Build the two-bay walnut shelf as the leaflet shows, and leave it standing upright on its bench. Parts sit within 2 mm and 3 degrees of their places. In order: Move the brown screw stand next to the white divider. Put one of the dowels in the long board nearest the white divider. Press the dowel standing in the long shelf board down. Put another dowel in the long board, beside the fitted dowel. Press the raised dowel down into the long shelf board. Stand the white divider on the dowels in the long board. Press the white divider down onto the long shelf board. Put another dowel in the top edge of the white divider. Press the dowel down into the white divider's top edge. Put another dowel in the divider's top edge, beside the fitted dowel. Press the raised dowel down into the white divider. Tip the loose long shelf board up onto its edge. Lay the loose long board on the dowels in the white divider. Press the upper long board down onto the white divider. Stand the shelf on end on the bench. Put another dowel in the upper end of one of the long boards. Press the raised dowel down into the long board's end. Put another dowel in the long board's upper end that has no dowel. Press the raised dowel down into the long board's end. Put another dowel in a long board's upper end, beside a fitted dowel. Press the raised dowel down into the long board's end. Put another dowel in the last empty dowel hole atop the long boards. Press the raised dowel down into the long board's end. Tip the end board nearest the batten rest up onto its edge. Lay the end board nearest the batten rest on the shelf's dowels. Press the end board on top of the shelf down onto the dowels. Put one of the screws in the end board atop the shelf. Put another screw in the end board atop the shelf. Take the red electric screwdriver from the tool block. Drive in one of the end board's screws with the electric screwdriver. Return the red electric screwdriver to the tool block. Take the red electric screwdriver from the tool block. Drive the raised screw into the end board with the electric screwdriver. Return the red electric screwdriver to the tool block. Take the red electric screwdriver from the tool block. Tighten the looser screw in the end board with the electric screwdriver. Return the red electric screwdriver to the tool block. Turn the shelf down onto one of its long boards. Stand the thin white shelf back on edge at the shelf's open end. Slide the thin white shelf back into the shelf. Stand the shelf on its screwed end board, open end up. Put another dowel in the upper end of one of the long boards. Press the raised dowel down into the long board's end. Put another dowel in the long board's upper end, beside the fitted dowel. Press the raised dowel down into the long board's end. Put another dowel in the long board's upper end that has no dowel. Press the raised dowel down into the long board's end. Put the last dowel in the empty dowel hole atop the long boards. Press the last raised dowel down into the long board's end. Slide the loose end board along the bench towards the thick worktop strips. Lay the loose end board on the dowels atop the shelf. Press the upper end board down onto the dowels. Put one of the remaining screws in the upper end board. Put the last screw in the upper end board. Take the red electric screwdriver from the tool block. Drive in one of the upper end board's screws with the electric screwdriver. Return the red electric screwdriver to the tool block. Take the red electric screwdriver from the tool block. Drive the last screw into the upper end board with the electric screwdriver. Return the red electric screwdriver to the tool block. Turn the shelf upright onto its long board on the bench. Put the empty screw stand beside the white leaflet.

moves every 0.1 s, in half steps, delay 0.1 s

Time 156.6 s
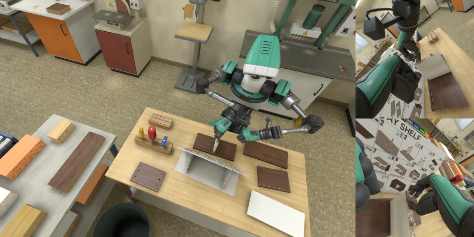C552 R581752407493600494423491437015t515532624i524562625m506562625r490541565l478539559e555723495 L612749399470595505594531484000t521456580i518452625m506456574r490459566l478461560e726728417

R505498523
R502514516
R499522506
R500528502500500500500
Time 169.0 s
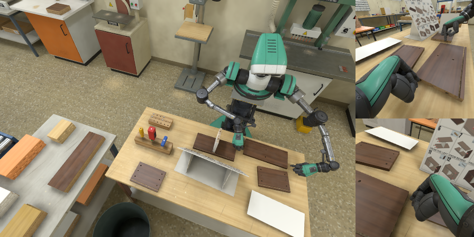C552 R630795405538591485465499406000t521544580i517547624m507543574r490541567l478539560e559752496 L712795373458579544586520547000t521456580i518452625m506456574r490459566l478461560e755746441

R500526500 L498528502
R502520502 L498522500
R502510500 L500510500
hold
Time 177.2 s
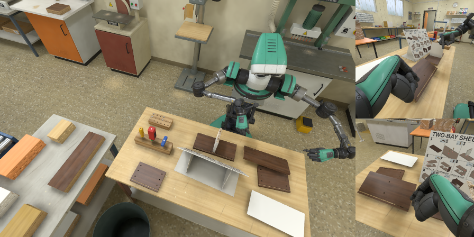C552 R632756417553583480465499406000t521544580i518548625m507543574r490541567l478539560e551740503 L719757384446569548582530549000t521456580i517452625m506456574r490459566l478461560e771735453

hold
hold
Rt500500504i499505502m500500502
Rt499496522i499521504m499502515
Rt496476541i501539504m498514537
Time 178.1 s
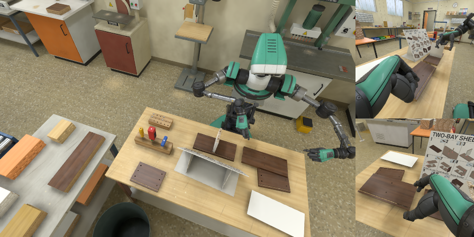C552 R632756417553583480465499406092t516493624i522601626m506598626r490541567l478539560e551740503 L719757384446569549582530549000t521456580i517452625m506456574r490459566l478461560e771735453

hold
hold
Rt500499500
hold
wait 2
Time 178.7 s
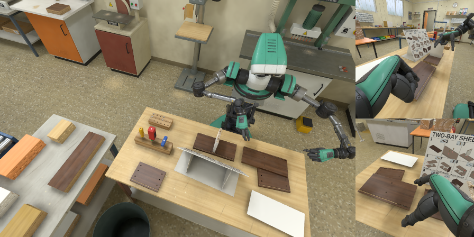C552 R632756417553583480465499406096t515488623i523603625m506606625r490541567l478539560e551740503 L719757384446569549582530549000t521456580i517452625m507456574r490459566l478461560e771735453

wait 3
R513480494503500506500t500510501i500496500m500495500
R532460488506500513500t500516501i500490500m500489500
R555450481507500521500t500515501i500490500m500488500
R572454475510500530500t500513500m500488500
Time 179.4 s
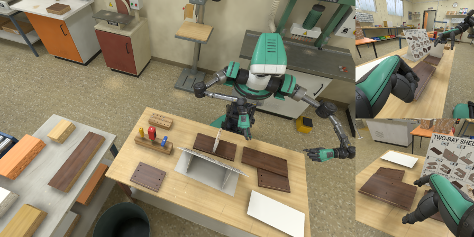C552 R636751415548586482465500406082t515500624i523595627m506598625r490541567l478539560e557734493 L719756384446569549582530549000t521456580i517452625m506456574r490459566l478461560e771735453

R583470471512498532500t500513500i501493499m500488500e595436410
R587486469512500532500t500507500i500489500m500488500e603438421
R585496469512500532500t500506500i500489500m500488500
R585506471512500534500t500504500i500495500m500495500
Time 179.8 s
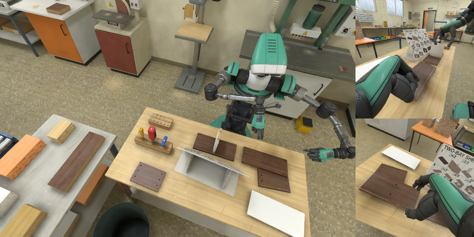C552 R652746409527596491466500406056t515512624i524584626m506583625r490540567l478539560e579722476 L719757384446569549582530549000t521456580i517452625m507456574r490459566l478461560e771735453

R580526472510500532500i500495500m500496500
R572548477508500527500t500501500i500498500m500499500r500500499l501500499e605478472
R551554483505500521500t500502500i500498500m500498500r500500497l501500498e577478486
R530544488502500514500t499500500r500500499l501500500e551488493
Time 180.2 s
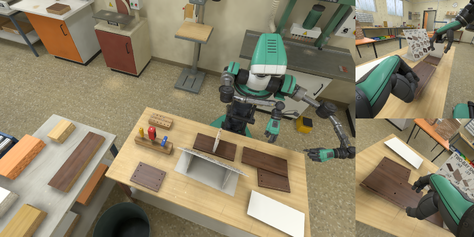C552 R668753404505600499466501406048t515516624i523579626m506578625r490540566l479539559e601716469 L719757384446569549582530549000t521456580i517452625m507456574r490459566l478461560e771735453

R513526496501500506500t500503500i500498500m500498500r500500499l500500499
Rt500500501i500499500m501500500r500500501l500500501
Rt501500500
R500500500t500499500m500501500r500500501
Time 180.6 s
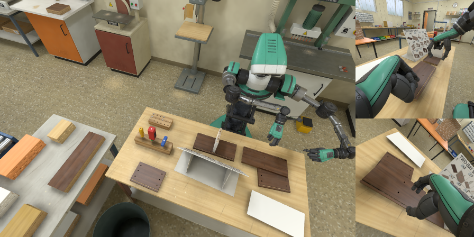C552 R670758403500600500466500406045t515517625i523577626m506577625r490540565l479539559e604716469 L719757384446569549582530549000t521456580i517452625m507456574r490459566l478461560e771735453

R500500500
Rt515506500i501510500m500504501r500500501
Rt540526493i502532495m500520503r500498515l501498505
Rt552548478i503554481m499544498r497523547l497507528
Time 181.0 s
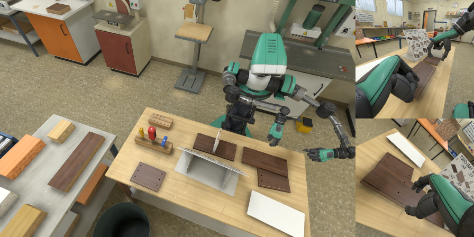C552 R670758403500600500466500406048t533524624i525590625m507584627r490539570l479538561e604717469 L719757384446569549582530549000t521456580i517452625m507456574r490459566l478461560e771735453

Rt537564462i502548476m498559484r492574548l488542544
Rt501566454i501529482m498547480r493604512l477575525
Rt484544469i500510492m499526484l483574497
Rt486517488i500507493m500511491r500528487l494539486
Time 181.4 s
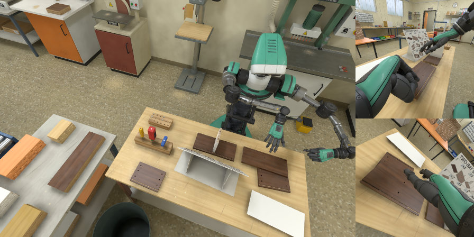C552 R670758403500600500466500406027t564600575i527639603m505645610r482636606l459606598e604717469 L719757384446569549582530549000t521456580i517452625m507456574r490459566l478461560e771735453

Rt495500502i496494506m499499501r500502498l501511492
Rt499486510i491465523m499462517r501478513l502497503
Rt491473513i491430528m500413505r504429510l507463514
Rt479461509i495420515m502407469r507407476l515428496
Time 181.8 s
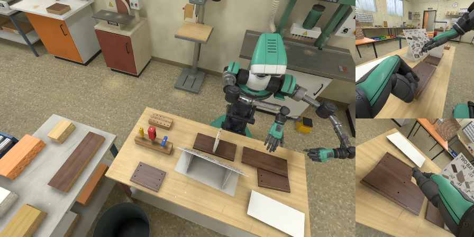C552 R670758403500600500466500406000t555590585i518606624m504604625r484610618l462607598e603717469 L719757384446569549582530549000t521456580i517452625m507456574r490459566l478461560e771735453

Rt467455496i499447502m502439450r506430451l515431467
Rt475468494m502480463r503473454l504461457
Rt486484494i500496499
Rt493496497i500496499m500500496r500500494l504500494
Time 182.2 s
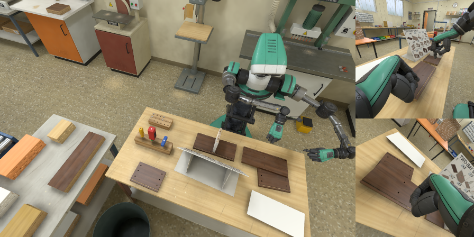C552 R670758403500600500466500406000t524546582i517553626m506544576r490540568l476538562e603717469 L719757384446569549582530549000t521456580i517452625m506456574r490459566l478461560e771735453

R496500499t498498499i500496499l502500497 L500498500498500500500
R478508495495500495500t498498499m500500499 L498500500492504499500
R455520488487502492500i500498499 L496500497482510498500
R430532483480504487500 L492502497474514495500
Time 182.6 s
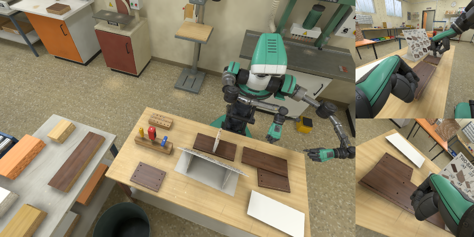C552 R666760401503600496465497406000t521545581i517548625m506544574r490540566l478538560e598718469 L719757384448572546584533544000t521456580i517452625m506456574r490459566l478461560e770735452

R414538480476504483500 L491502495469516494500
R406540479474504482500i500499500e399534535 L491502495467516494500
R406542477474504482500i500500501e406534542 L493502495466518496500
R408542478474504482500i500499500e413540547 L494504497466518496500
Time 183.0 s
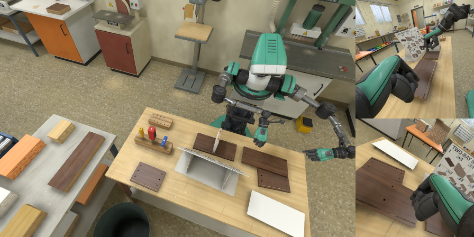C552 R647768396515596477461484409000t521545580i517548625m506544574r490540566l478538560e577725476 L717758382456583533589537525000t521456580i517452625m507456574r490459566l478461560e769734451

R408542478474504482500e420544552 L497504496467518494500
R406542477474504482500e430546555 L495502495467518494500
R410540478474506484500i500501500e440544555 L492502497468520496500
R427534484478504487500e458538545 L494504497468520496500
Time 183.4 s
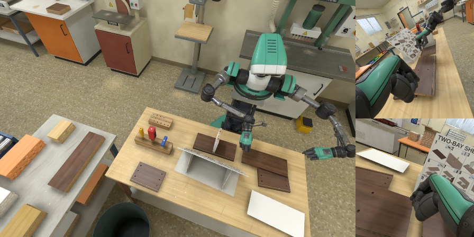C552 R628777390525588459456472415000t521544580i517547624m506544574r490540566l478538560e562735488 L716759380463591518593537503000t521456580i517452625m507456574r490459566l478461560e769734450

R449526487485502490500 L497506496468520496500
R475512493493502495500 L497504496468522496500
R492504499i500502501 L494506497469522494500
R500498500498500500500 L494504497469522494500
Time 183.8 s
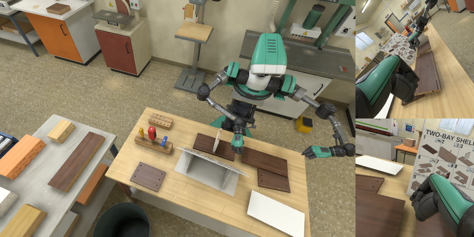C552 R621780389528583453453469417000t521544580i518546624m506544574r490540566l478538560e558739492 L716761379468595501593531480000t521456580i517452625m507456574r490459566l478461560e768734450

R500498500 L496504497470522496500
L496504497470524496500
L496504497472524496500
L496504499473524494500
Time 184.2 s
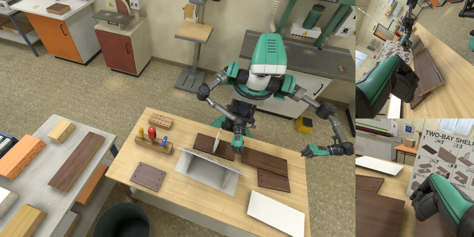C552 R621780389528583452454468417000t521544580i518548625m506544574r490540566l478538560e558739492 L715762377470594486588522459000t521456580i517452625m507456574r490459566l478461560e768733450

L496504499473524494500
L498504498470524496500
L498504498470526496500
L498504498473526494500
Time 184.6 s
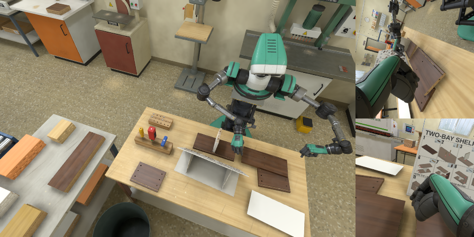C552 R621780389528583452453468417000t521544580i518548625m506544574r490540566l478538560e558739492 L714763376469591471579508440000t521456580i517452625m507456574r490459566l478461560e769733450

L498504498473524494500
L496504497472524496500
L498506498472526496500
L498506498473526494500e504494503
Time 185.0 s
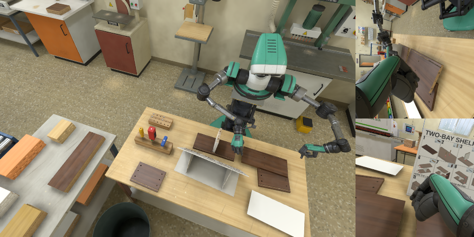C552 R621780389528583452454468417000t521544580i518548625m506544574r490540566l478538560e558739492 L714764375466585459567491426000t521456580i517452625m507456574r490459566l478461560e769733451

L499506496474528495500
L497506494474528495500
L497508494474528495500
L497508494476528495500
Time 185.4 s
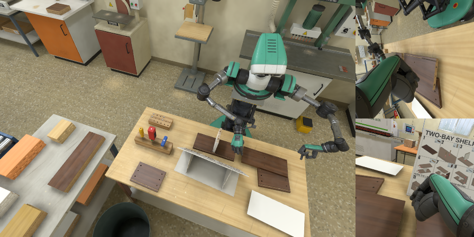C552 R621780389528583452454468417000t521544580i518548625m506544574r490540566l478538560e558739492 L713765374460578451550474417000t521456580i517452625m507456574r490459566l478461560e770733451

L497506494476528495500
L497506494476528495500
L497506494476530495500
L497508494476530495500
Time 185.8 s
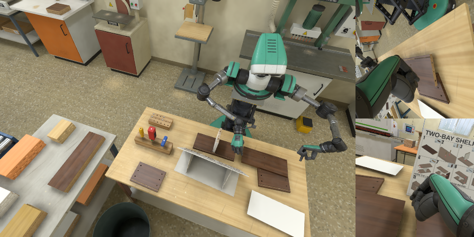C552 R621780389528583452454468417000t521544580i518548625m506544574r490540566l478538560e558739492 L712766372452571448530457415000t521456580i517452625m507456574r490459566l478461560e769733451

L497508494476530495500
L499506494477530493500
L499504494481528493500
L499502496488518496500
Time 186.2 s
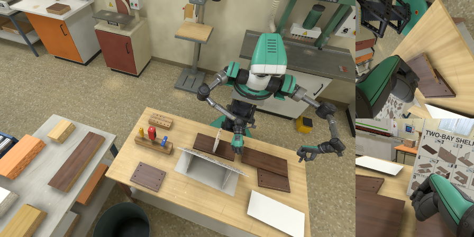C552 R621780389528583452454468417000t521544580i518548625m506544574r490540566l478538560e558739492 L711768371443564449509443418000t521456580i517452625m507456574r490459566l478461560e769734450

hold
L500500500
hold
L500500500498502500500
L498502498490512497500
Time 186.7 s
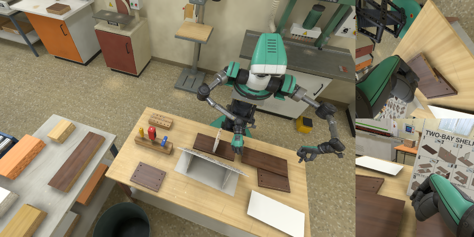C552 R621780389528583452454468417000t521544580i518548625m506544574r490540566l478538560e558739492 L711768370442564449507441419000t521456580i517452625m506456574r490459566l478461560e769734450

L499504494482524496500
L497506492481530493500
L497506492481532493500
L497506492481532493500
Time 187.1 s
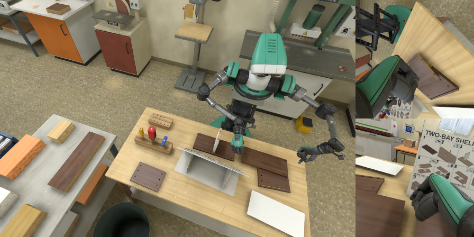C552 R621780389528583452453468417000t521544580i518548625m506544574r490540566l478538560e558739492 L710769369436560453491432427000t521456580i517452625m506456574r490459566l478461560e768734449

L499506490481532493500
L497506492481532493500
L497506492481532491500
L497506492481532491500
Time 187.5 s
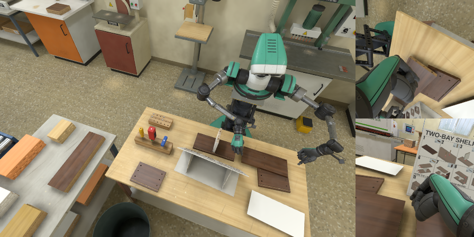C552 R621780389528583452454468417000t521544580i518548625m506544574r490540566l478538560e558739492 L709770367428557461471424442000t521456580i517452625m507456574r490459566l478461560e767735448

L497504490481532491500e496494497
L497504490483532492500
L497502492485534492500
L497504494485534492500
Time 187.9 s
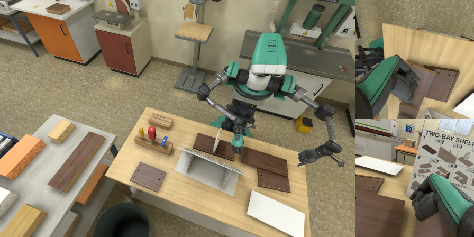C552 R621780389528583452453468417000t521544580i518548625m506544574r490540566l478538560e558739492 L709771365423558472454420461000t521456580i517452625m506456574r490459566l478461560e765734446

L497504492485534492500
L497502492485534490500
L497502494485532490500
L497502494485532490500
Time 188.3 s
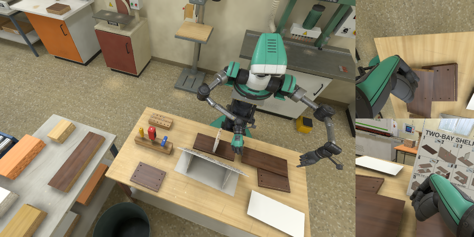C552 R621780389528583452453468417000t521544580i518548625m506544574r490540566l478538560e558739492 L708772364422560486442420483000t521456580i517452625m507456574r490459566l478461560e763734445

L497502492485534490500
L497502492485534490500
L495502493485534492500
L495502493485534490500
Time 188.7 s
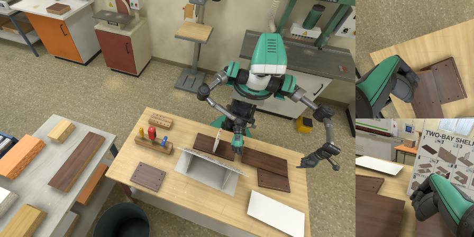C552 R621780389528583452453468417000t521544580i518548625m506544574r490540566l478538560e558739492 L708773363424565498435424507000t521456580i517452625m506456574r490459566l478461560e761734443

L495502493485534490500
L495502491487534490500
L495504491489534489500
L493504491489534489500
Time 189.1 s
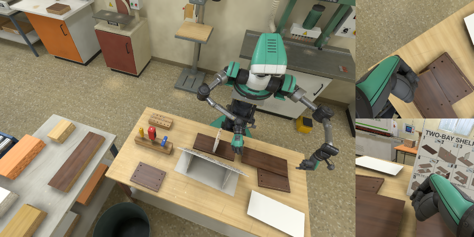C552 R621780389528583452454468417000t521544580i518548625m506544574r490540566l478538560e558739492 L707774362430571511435431531000t521456580i517452625m506456574r490459566l478461560e758734441

L493504491490534487500
L493502489490534487500
L493502489489534489500
L493504491489534489500
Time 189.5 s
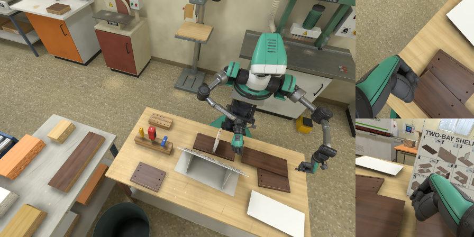C552 R621780389528583452453468417000t521544580i518548625m506544574r490540566l478538560e558739492 L706775360442578522439440552000t521456580i517452625m507456574r490459566l478461560e755734439

L491504493490534487500
L491504491490534487500
L491504491492534487500
L493504491492534485500
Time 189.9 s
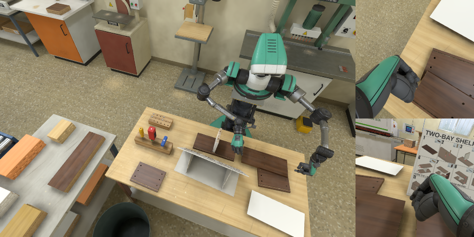C552 R621780389528583452453468417000t521544580i518548625m506544574r490540566l478538560e558739492 L705776358456585530450449570000t521456580i517452625m507456574r490459566l478461560e752734437

L493504493492534485500
L491504493492534485500
L491504493492532485500
L493502495493526489500
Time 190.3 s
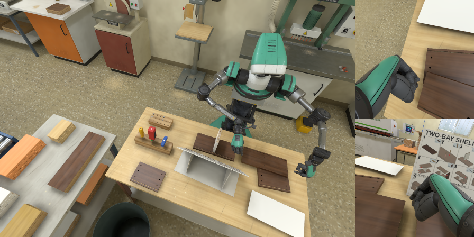C552 R621780389528583452453468417000t521544580i518548625m506544574r490540566l478538560e558739492 L704778357474590534464458584000t521456580i517452625m506456574r490459566l478461560e748733435

L497502496495520491500
hold
L498500500498504498500
hold
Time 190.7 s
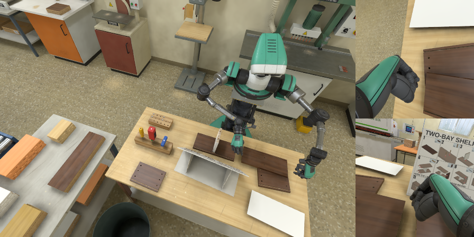C552 R621780389528583452454468417000t521544580i518548625m506544574r490540566l478538560e558739492 L703778356483592534472462588000t521456580i517452625m506456574r490459566l478461560e747733435

L500498502500500500500
R500502500 L502502502
R500522500 L504524503
R500546500 L506546503
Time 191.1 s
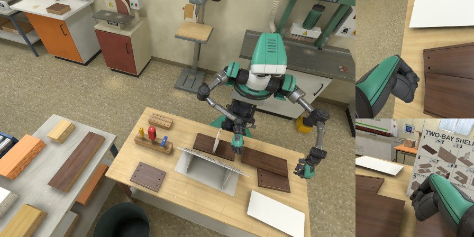C552 R621781388528583452454468417000t521544580i518548625m506544574r490540566l478538560e559740492 L703779356484593534473463589000t521456580i517452625m507456574r490459566l478461560e748734435

R500558498 L505556505
R502552498e509524495 L501552504
R504542499e509516495 L499542504e504508503
R504532501 L497530504
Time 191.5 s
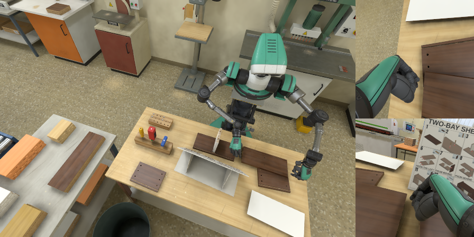C552 R621792388528583452453468417000t521544580i518548625m506544574r490540566l478538560e560745492 L704790357484593534473462589000t521456580i517452625m507456574r490459566l478461560e749737436

R502516500 L498514502
hold
L500500500
hold
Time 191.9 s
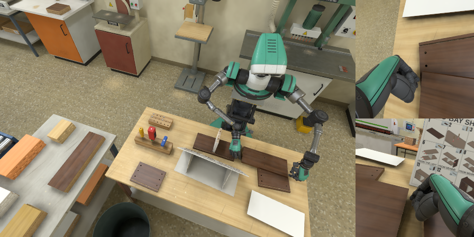C552 R622795388528583452454468417000t521544580i518548625m506544574r490540566l478538560e561746492 L704793357484593534473463589000t521456580i517452625m506456574r490459566l478461560e749737436

R502500500
R510500497 L492498503
R517498494 L483498508
R521498493 L479500509
R519498492 L481500508
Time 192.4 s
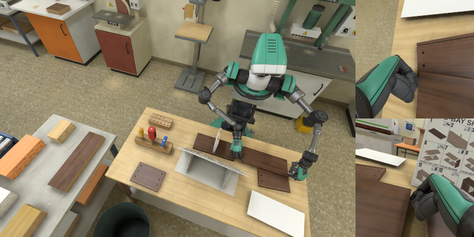C552 R624795387528583452453468417000t521544580i517548625m506544574r490540566l478538560e563747490 L701793358484593534472463589000t521456580i517451625m507456574r490459566l478461560e748737436

R517496496 L485498506
R516494498i500499500 L487496504
R516486500 L489492505i501505499
R516478502i501496499 L489488507
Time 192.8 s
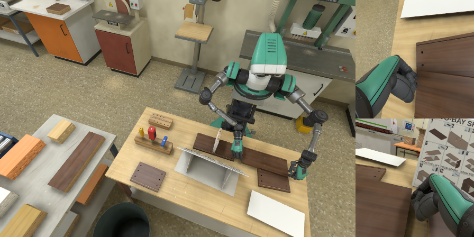C552 R625794387527584452453468418000t521544580i516552626m506544574r490540566l478538560e563747489 L701792359484593534472463588000t521456580i516446626m507456574r490459566l478461560e748737436

R515468506e499482496 L491480509i501506498
R515464510e496478497 L492472511i502511497
R516460514i501494498 L494466515i502513496
R516460516i501494498 L495464520i502514496
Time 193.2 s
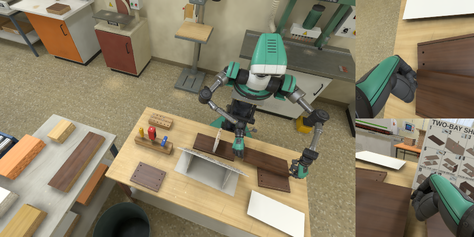C552 R625788388527583452453468418000t521544580i517550625m506544574r490540566l478538560e562743490 L701787360484593534471463588000t521456580i516444627m507456574r490459566l478461560e750735437

R518460518i501494498 L497464522i502515495
R521460521i501494498 L499464526i503515495
R525460527 L500462532
R526460534i501493498e494480503 L499460538
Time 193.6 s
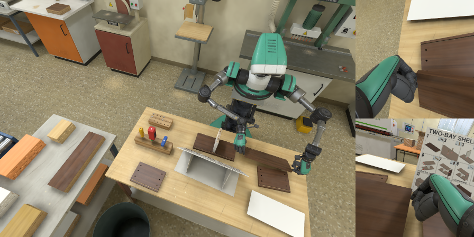C552 R627781393527583452452468418000t521544580i517549625m506544574r490540566l478538560e560741491 L703780365484593533471463588000t521456580i517449625m506456574r490459566l478461560e755733439

R529462540i501494498 L502462545i502511496
R529466542i501494498 L502464547
R525468527 L498466532i501512496
R519470511 L490470515
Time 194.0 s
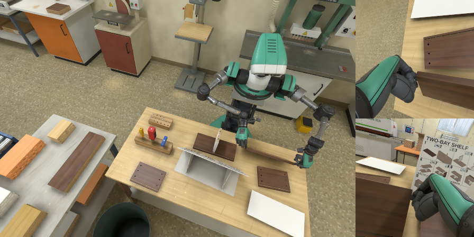C552 R630774400527583452453468418000t521544580i517547624m506544574r490540566l478538560e558738493 L706773372484593533471463588000t521456580i517450625m507456574r490459566l478461560e761731443

R514480502 L487480506i502513495
Li503516494
L487496504
Ri500497499 Li503517493
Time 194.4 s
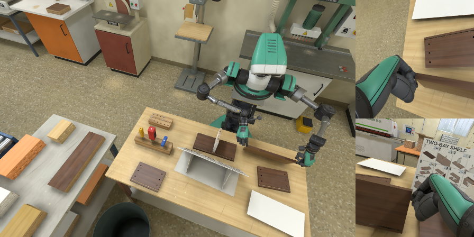C552 R630772401527583452453468418000t521544580i517546624m506544574r490540566l478538560e558737493 L706771372484593534471463588000t521456580i518449626m506456574r490459566l478461560e761731443

R514496502 L487498506i502517493
R517500508i500498499 L488502513i502517493
R520502517 L491506519
R521502523 L494504527i503517493
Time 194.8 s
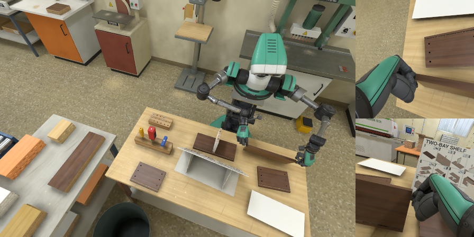C552 R631772402527583452453468418000t521544580i517547624m506544574r490540566l478538560e557737493 L707772373484593533471463588000t521456580i517452625m507456574r490459566l478461560e762731444

R523502527i500499500e503496496 L496504534i503516493
R523502527 L495504536
R523502527 L493504535
R521504525 L493504535i503513494
